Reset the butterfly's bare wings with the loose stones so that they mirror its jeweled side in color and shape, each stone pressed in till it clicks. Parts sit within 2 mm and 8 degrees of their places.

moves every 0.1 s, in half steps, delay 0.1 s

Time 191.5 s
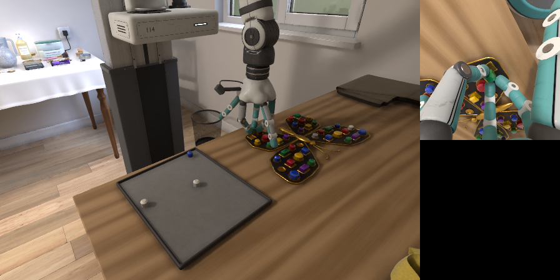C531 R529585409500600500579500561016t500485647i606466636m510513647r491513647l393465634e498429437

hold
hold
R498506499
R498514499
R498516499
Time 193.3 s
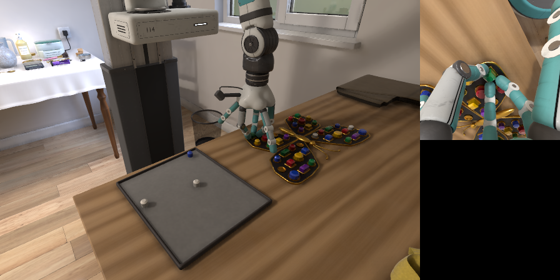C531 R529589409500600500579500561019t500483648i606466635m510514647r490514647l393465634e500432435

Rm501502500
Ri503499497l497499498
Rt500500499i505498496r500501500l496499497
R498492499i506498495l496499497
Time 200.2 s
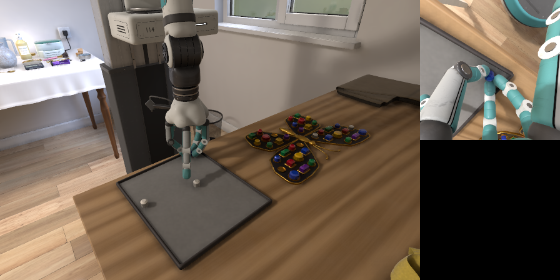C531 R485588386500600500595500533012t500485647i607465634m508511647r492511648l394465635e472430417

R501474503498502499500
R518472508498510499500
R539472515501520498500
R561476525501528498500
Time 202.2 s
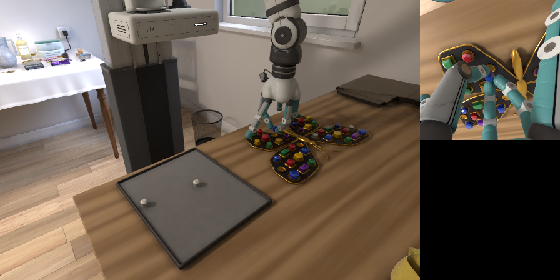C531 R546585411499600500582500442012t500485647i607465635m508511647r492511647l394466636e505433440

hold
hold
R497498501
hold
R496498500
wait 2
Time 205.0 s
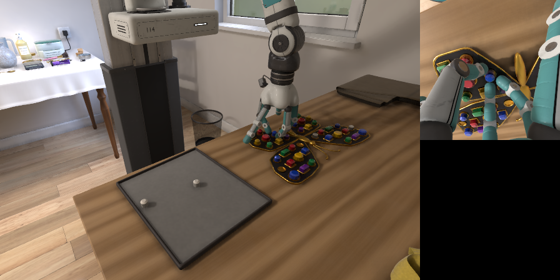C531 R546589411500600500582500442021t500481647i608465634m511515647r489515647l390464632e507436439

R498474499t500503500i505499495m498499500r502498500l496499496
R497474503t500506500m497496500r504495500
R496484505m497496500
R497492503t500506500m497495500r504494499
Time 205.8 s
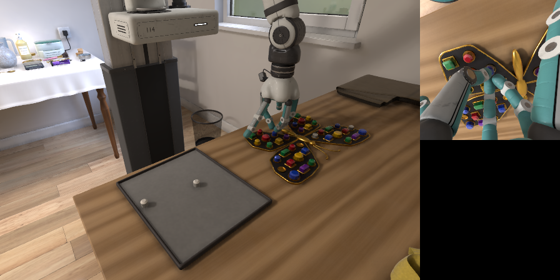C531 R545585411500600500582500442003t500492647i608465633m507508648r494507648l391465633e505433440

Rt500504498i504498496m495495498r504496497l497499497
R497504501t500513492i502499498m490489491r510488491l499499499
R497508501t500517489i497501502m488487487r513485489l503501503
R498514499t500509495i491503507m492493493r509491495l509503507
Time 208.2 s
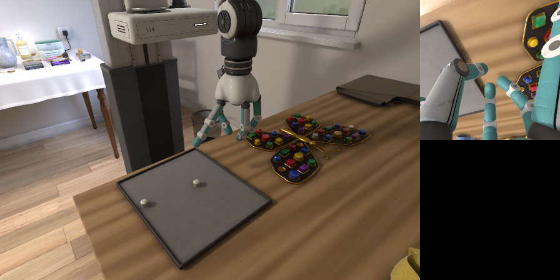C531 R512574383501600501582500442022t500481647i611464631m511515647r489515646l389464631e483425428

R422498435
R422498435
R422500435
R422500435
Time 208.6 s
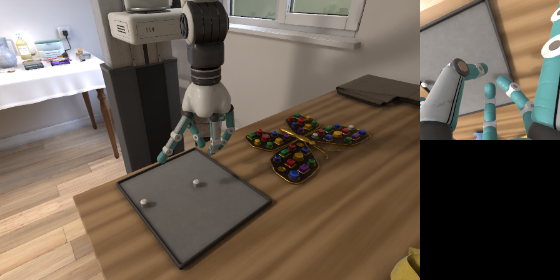C531 R495574368501600501582500442022t500481647i611464631m511515647r489515646l389464631e474427421

R422498435
R422498435
R423498437
R427500442
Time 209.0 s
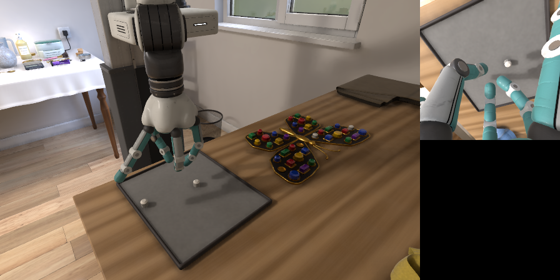C531 R479574354501600501582500442022t500481647i611464631m511515647r489515646l389464631e465430415

R436498447
R451498458
R466498472
R482500487
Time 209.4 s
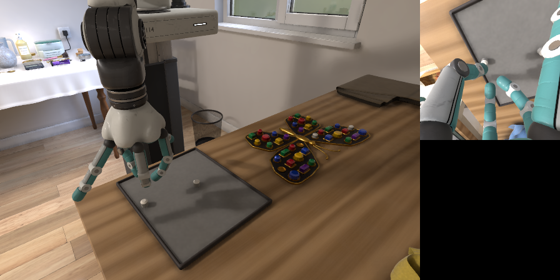C531 R466574343501600501582500442022t500481647i611464631m511515647r489515646l389464631e457435410

R495498498
hold
hold
hold
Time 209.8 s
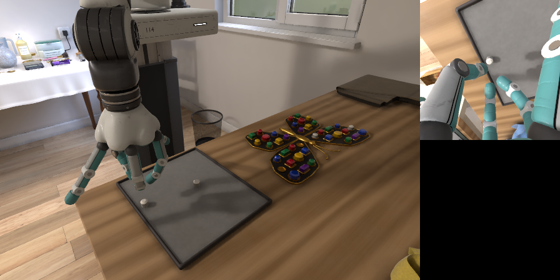C531 R465574342500600500582500442022t500481647i611464631m511515647r489515646l389464631e456436409

hold
hold
R501498503
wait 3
R497528501
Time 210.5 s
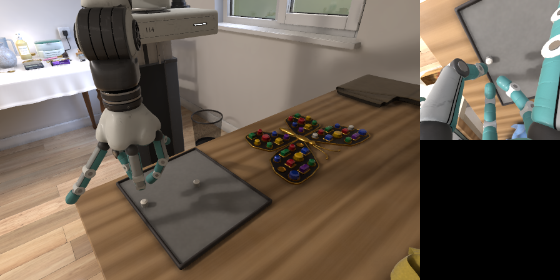C531 R465574342500600500582500442022t500481647i611464631m511515647r489515646l389464631e456435409

R497558501
R497564501
R500548500
R499532502
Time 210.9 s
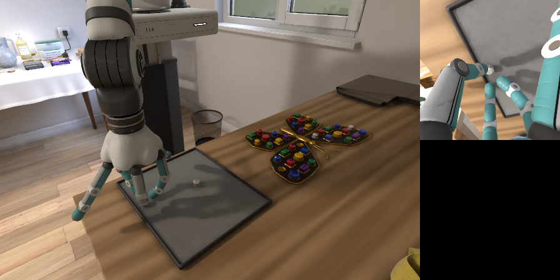C531 R465585342500600501582500442022t500481647i611464631m511515647r489515646l389464631e457442405

R499518502
R499508502
hold
R499498502
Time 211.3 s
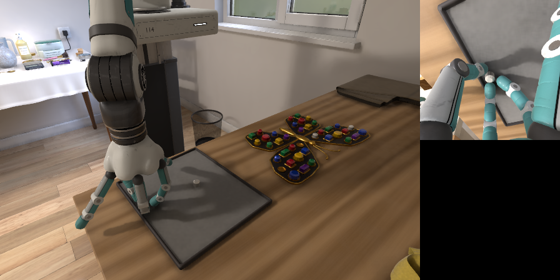C531 R465589342500600500582500442022t500481647i611464631m511515647r489515646l389464631e457445403

Rt500502500m499498500r501499500l498500498
Rt500506500m497496500r503496500
Rm497496500
Rt500506500m497496500r503496500l498499498
Rt500506500m497495500r503496500
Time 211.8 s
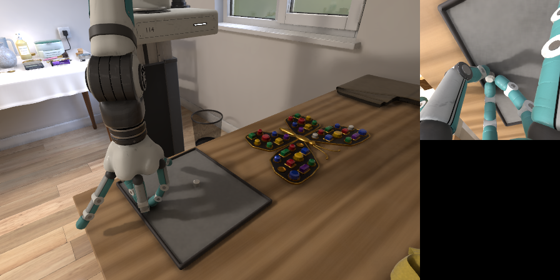C531 R465589342500600500582500442014t500486647i611464631m509512647r491512647l390464632e457445403

Rt500502499m499499499r500499499
Rt500503498i501500499m499498498r501498498l499500499
Ri499500500l501500500
hold
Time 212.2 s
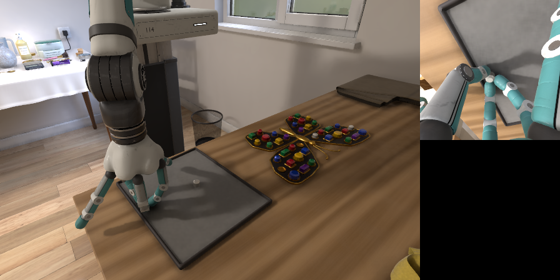C531 R465589342500600500582500442012t500487647i611464631m509512647r491512647l389464631e457445403

hold
R499490502
R499482502i503499497l497499497
R499476502
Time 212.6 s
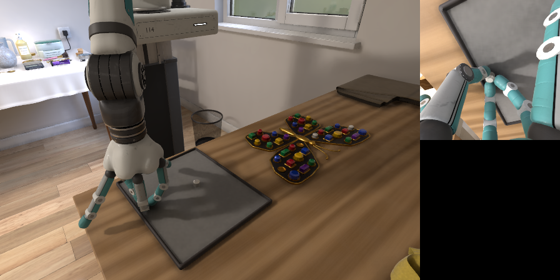C531 R465588342500600500582500442012t500487647i606465635m509512647r491512647l394465635e457445403

R503474503
R524472511500502500500
R550470520500506500500
R578472530500510500500
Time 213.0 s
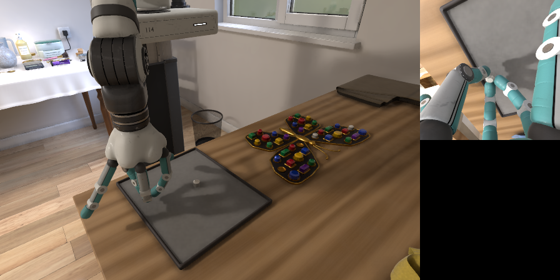C531 R468583343500600500581500441012t500487647i606465636m509512647r491512647l394465635e458441406

R596476536500512500500
R604486542500512500500
R607492541500510500500
R605498540500510500500
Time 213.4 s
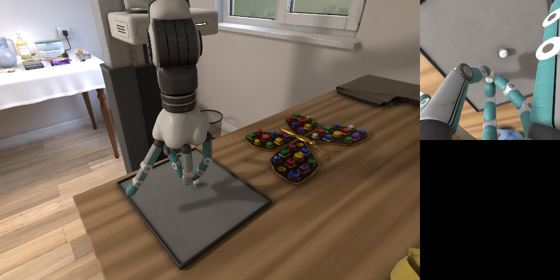C531 R489579351500600500576500435012t500487647i606465636m509512647r491512647l394465635e468437411

R605498540501512498500
R605498540501512498500
R605500540501510498500
R604502542501510498500
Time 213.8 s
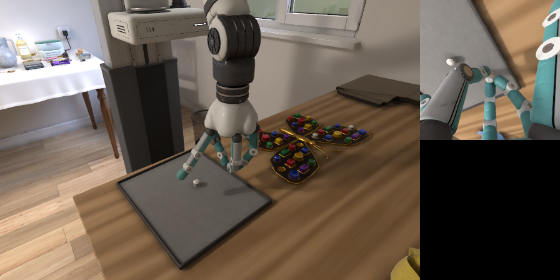C531 R512579359500600500570500428012t500487647i606465636m509512647r491512647l394465635e480437415

R600504540500512500500
R594512535500512500500
R583518530499510497500
R559522524499508497500m498499499r502499499l496499497
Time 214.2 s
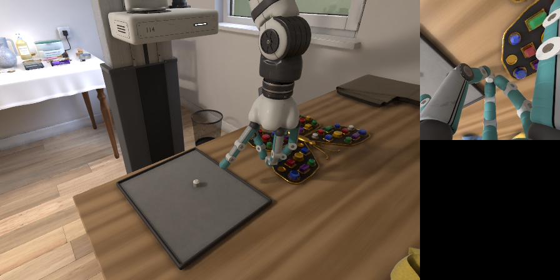C531 R534581367499600500563501423012t500487647i606465636m509512647r491512647l394465635e492440420

R538518517501508498500
R518510508
hold
R498498499
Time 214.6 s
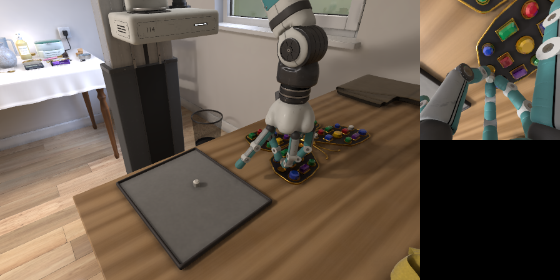C531 R542585370500600500560500420012t500487647i606465636m508512647r492512647l391465633e498445421

hold
R497500501
R496508500
R496514500
R496514498
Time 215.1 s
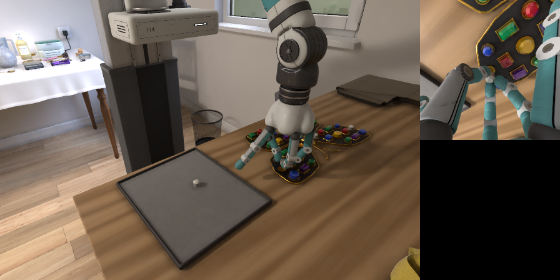C531 R542586370500600500560500420012t500487647i606465636m508512647r492512647l391465633e498446421

R498512499
R497508501
R497504501
hold
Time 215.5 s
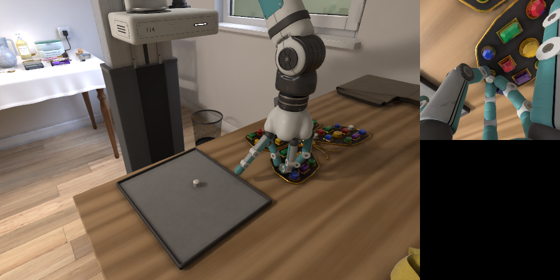C531 R541589370500600500560500420012t500487647i606465636m508512647r492512647l391465633e499448420

hold
hold
hold
Rm500498499r501498499
R496498498
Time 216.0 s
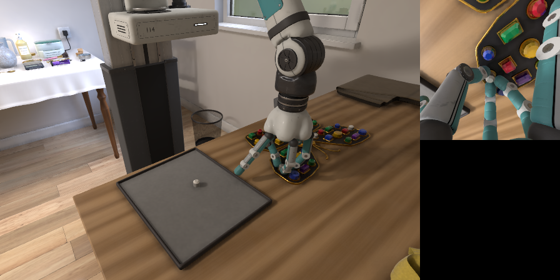C531 R541589370500600500560500420012t500487647i606465636m508512647r492513647l391465633e499448420

hold
hold
hold
Rt500501499i502499498m499499500r500499500
Rt500501500i501500500m500500501r500501500l499500500
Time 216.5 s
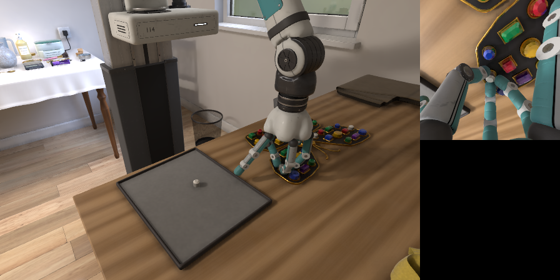C531 R541589370500600500560500420012t500487647i606465636m509512647r492512647l391465633e499448420

Rt500499500m500501500
Ri501500499m501501500r499501500
Rt500499500m501501499r499501500l500500501
Rt500499500m501502500l502500502
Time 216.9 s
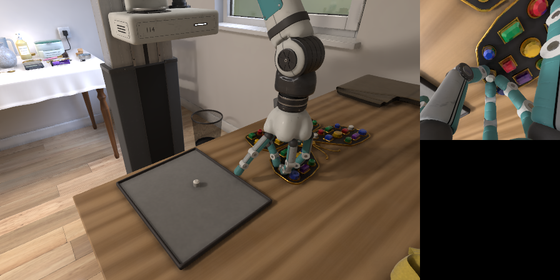C531 R541589370500600500560500420014t500486648i605466636m510513647r492513647l391465633e499448420

Rt500496500m502503500r498503500l501500501
Rm501502500r498502500
Rt500496500i502499499r499501500l498499498
Rt500498499i505498496l496499496
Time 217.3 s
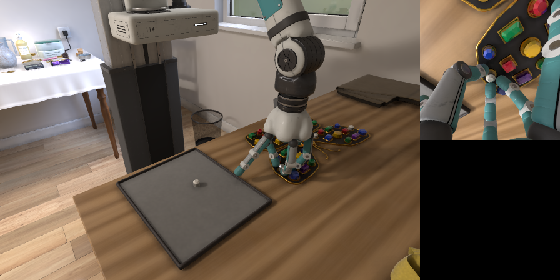C531 R541589370500600500560500420020t500483648i606466635m511515647r490515647l393465634e499448420

R497492501i505498495
R497480501t500500499i504499496
R497474501t500505500i504499496m498497500r501497500l495498495
R499478502i504499496m497496500r502495500l495498495
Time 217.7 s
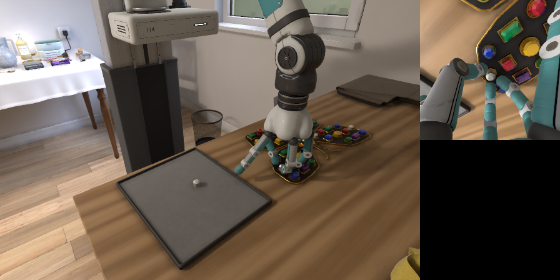C531 R541587370500600500560500420022t500481647i609464633m511515647r490515647l392465634e498447420

R499486502t500505500m497496500r503495500
Rt500505500m496495500r503496500
R497500501t500505500m496495500r504496500
Rt500505500m496495500r503495500
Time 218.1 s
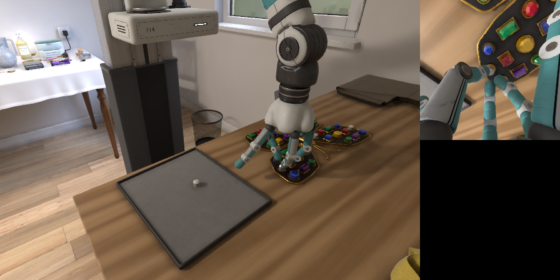C531 R541584370500600500560500420011t500487647i609465633m508511647r492511647l391464633e498445421

R498502499t500506500m496494501r504495500
Rt500506500m495494501r505494502
R497502501t500504498m495494499r506494499
R497504501t500512492i502499498m489487492r511488492l498500498
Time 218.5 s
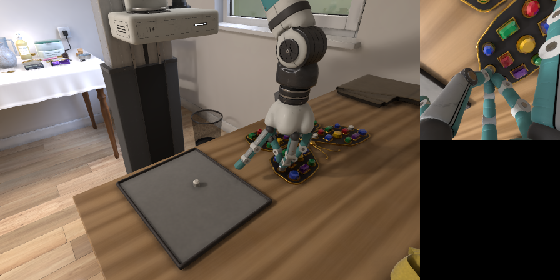C531 R542585370500600500560500420001t500493647i609465633m507507650r493507650l391464633e498445421

R497510501t500520486i499500501m484480486r516480485l501500500
R497516501t500517489i493502506m485484489r514485488l507502505
R497522503t500510495i491503507m490490494r510491494l510503507
R495528502t500505498i494502504m492494496r507494496l503501502
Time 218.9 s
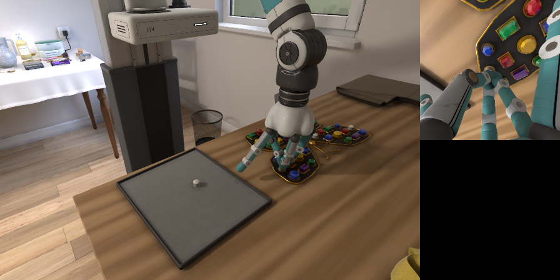C531 R542586370500600500560500420000t500495646i607465635m506503650r494504650l396466637e498446421

R495530502i501500499l495499496
Rl489497492
Ri503499498l489497492
Ri502500498l491497493
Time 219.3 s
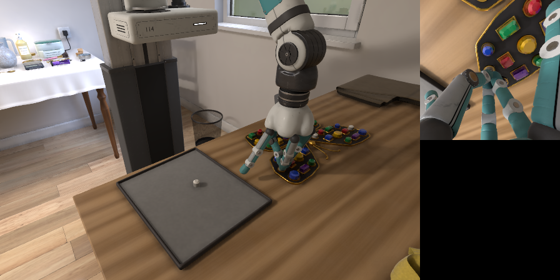C531 R542586370501600500560499420000t500494647i603466637m506503650r494504650l401468641e499447420

hold
R496516505t500503498i501500499m496497498r504497498l499499499
R496492505t500499500i500499500m500501500r500499500l503501502
R484472502500504500500i500500501r500501499
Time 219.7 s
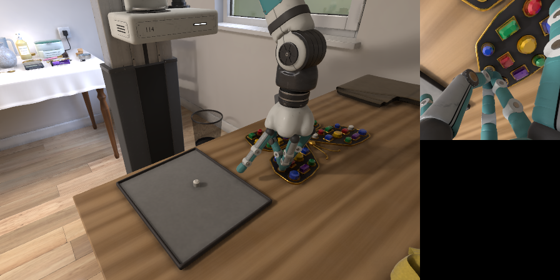C531 R542586370501600500560500420000t500494647i604466636m506503650r493504650l395466636e498447420

R465456495500512500500t500499499i502499499m503505499r499503497l498500499
R442450487500518500500t500496499i505499496m501505498r502502495
R419456480500522500500t500493499i505498495m500504495r498508496l489496491
R406468476500526500500t500490500m504510498r496510498l492497493
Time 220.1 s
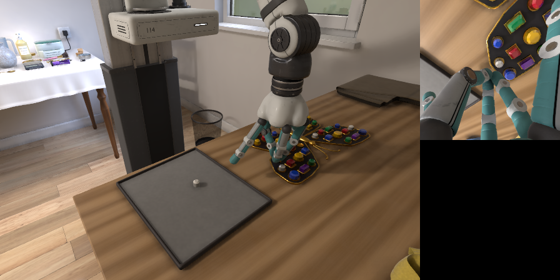C531 R535579368500600500554500416001t500492646i607465634m507505650r493504649l398467639e493439421

R399480475500526500500t500492500i504499497m505511500r495510500l495498495
R398490474500526500500i506498495m504508500r497506500l496499497
R396496474499526502500l496499496
R401498476499526502500l496499497
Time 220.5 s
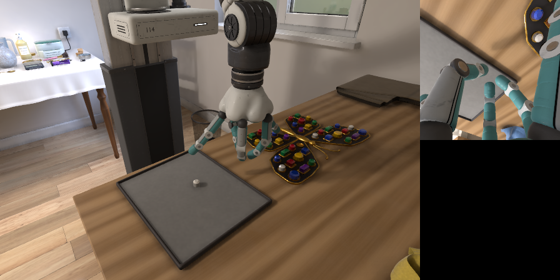C531 R514574363501600500536500407020t500482646i610464632m511514647r489514647l394466635e482433419

R409500477500526500500l496499497
R426500480500524500500
R443498486499520502500l496499496
R464498493499514502500l496499496
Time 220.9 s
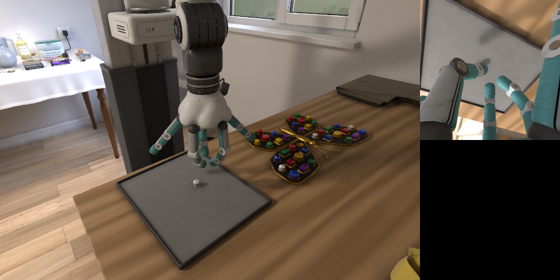C531 R495574358501600500518500402022t500481646i611464631m511515646r489515646l391465633e472431416

Rl497499497
hold
hold
hold
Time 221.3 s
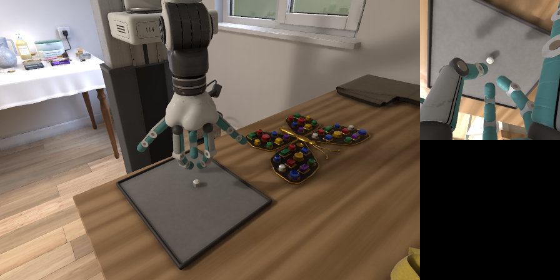C531 R490574357500600500512500401022t500481646i611464631m511515646r489515646l387464629e470431416

hold
R499500502
hold
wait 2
R499528502
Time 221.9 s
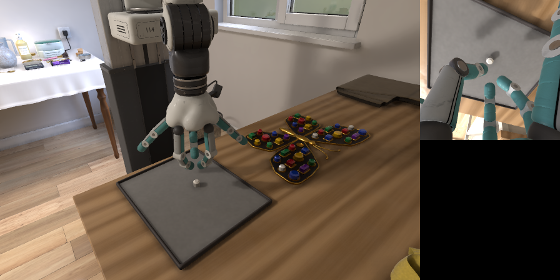C531 R491575357500600500512500401022t500481646i611464631m511515646r489515646l387464629e470431416

R499556502
R499562502
R499550502
R499534502
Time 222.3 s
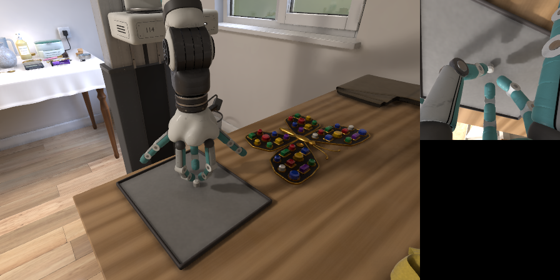C531 R491584357500600500512500401022t500481646i611464631m511515646r489515646l387464629e472437411

R497518501
R497506501
hold
hold
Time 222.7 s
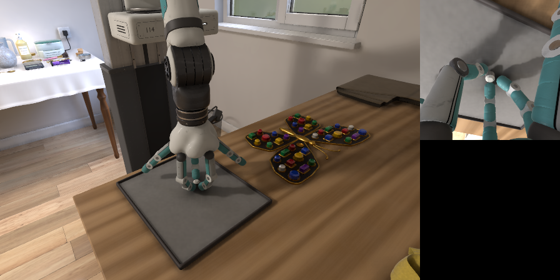C531 R491589357500600500512500401022t500481646i611464631m511515646r489515646l387464629e472441409

Rt500501500m499499500r501499500
Rt500504500m497496500r503497500
hold
Rt500504500m497496500r503496500
Rt500504500m497496500r503496500
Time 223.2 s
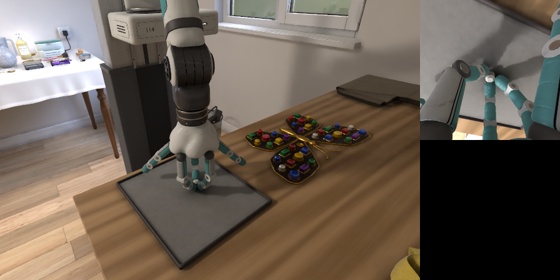C531 R491589357500600500512500401015t500485646i611464631m509512647r491513647l387464629e472441409

Rt500504500m497496500r503496500
R500500500t500501499m499499499r501499499
Ri500500499m499499498r501499498l502500502
R499500502i499500500l503501503
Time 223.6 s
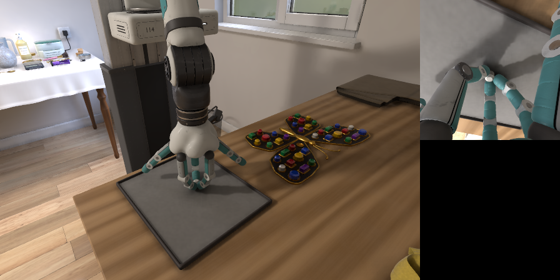C531 R491589357500600500512500401012t500485647i611464631m508511647r492511647l387464629e472441409

Rm499499499l504501504
Ri501500499l502501502
hold
hold
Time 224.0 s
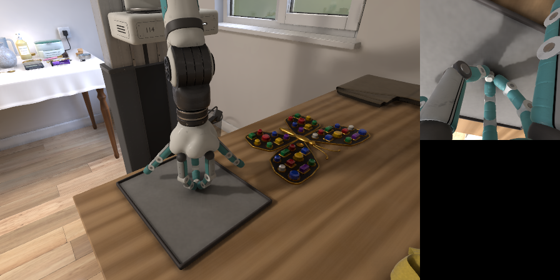C531 R491589357500600500512500401012t500485646i607465635m508511647r492511646l390464632e472441409

R497490501
R497482501
R499478502
R503476503
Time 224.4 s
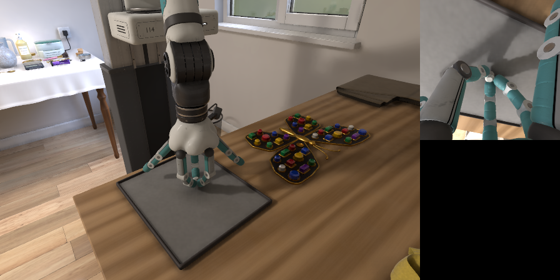C531 R491587357500600500512500401012t500485646i607465635m508511647r492511646l390465632e472440410

R522472514
R545470527
R569472542t500502499r500499500
R587476551
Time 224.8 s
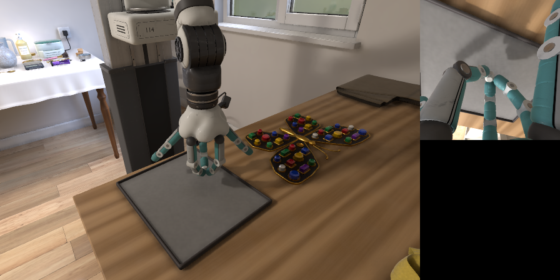C531 R497581361500600499512499401012t500485646i607465635m508511647r492511646l390465632e474435414

R593486557
R596494556
R596498556
R596498556
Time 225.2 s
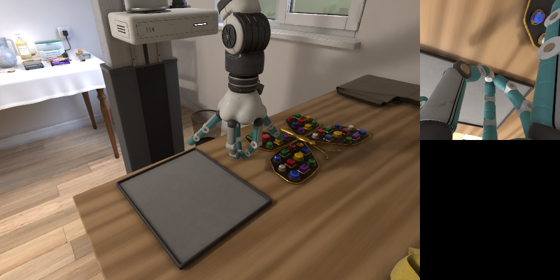C531 R518579373499600499512499401012t500485646i607465635m508511647r491511647l390465632e485433421

R593498557
R593498557
R594500555
R592506554
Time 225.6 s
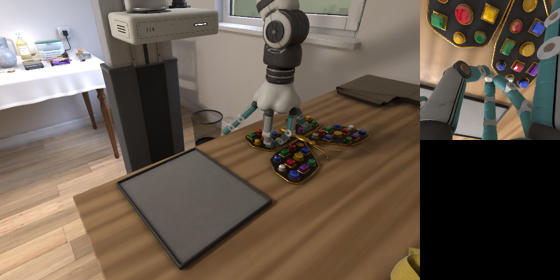C531 R539579385499600499512499401012t500485646i607465635m508511647r491511647l390465632e496434428

R585514551
R573518543
R553520532
R536518522
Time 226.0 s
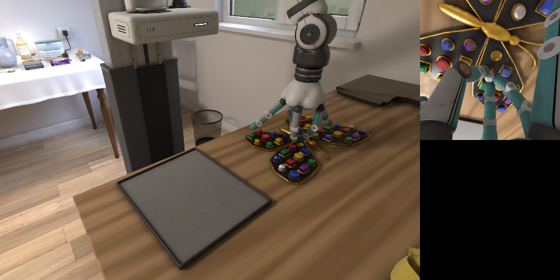C531 R557583395499600499512500401012t500485646i607465635m508511647r491511647l390465632e506439434

R517510512
hold
R498498499501500498500
hold
